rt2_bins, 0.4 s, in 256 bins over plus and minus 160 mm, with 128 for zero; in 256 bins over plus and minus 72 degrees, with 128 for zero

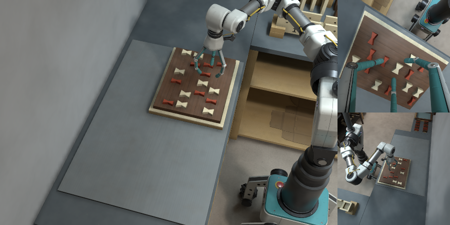R 527 -209 917, 0 0 -100, 1 100 0, 70, tips 0 -41 199, 37 21 199, -36 21 200. Base. Camera 372 1131 2259, 15 -61 -78, -96 -27 2

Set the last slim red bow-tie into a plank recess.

1 128 128 128 128 128 128 152 128 128 128 128 128 128 128 128 128 128 128 128
